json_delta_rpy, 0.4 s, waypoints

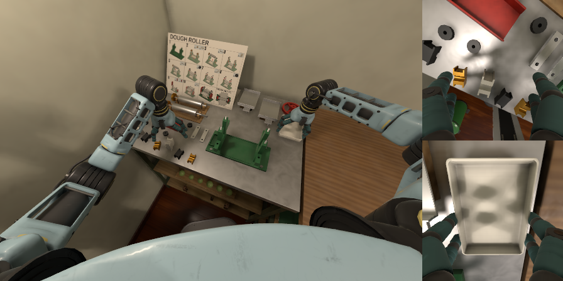R 482 -445 29, 0 0 -100, -49 -87 0, 94, tips 19 -55 131, 19 55 132, -19 55 132, -19 -55 132. L 502 114 74, 0 0 -100, 0 -100 0, 112, tips 19 66 131, 19 -66 131, -19 -66 131, -19 66 131. Base. Head -8 56. Camera 125 -12 559, 55 -8 -83, -14 -99 0

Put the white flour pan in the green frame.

{"right": {"position": {"x": -16.8, "y": 60.3, "z": 107.6}, "rotation": {"roll": 0.1, "pitch": -0.3, "yaw": 21.7}, "grip": 0.71, "thumb": {"thumb_x": 0.0, "thumb_y": 13.8, "thumb_z": 1.6}, "index": {"index_x": 0.0, "index_y": -21.9, "index_z": 2.0}, "middle": {"middle_x": 0.0, "middle_y": -21.4, "middle_z": 1.8}, "ring": {"ring_x": 0.0, "ring_y": 21.8, "ring_z": 1.5}}, "left": {"position": {"x": -0.3, "y": 0.1, "z": 0.2}, "rotation": {"roll": -0.1, "pitch": -0.1, "yaw": 0.0}, "ring": {"ring_x": 0.0, "ring_y": 0.1, "ring_z": 0.0}}}
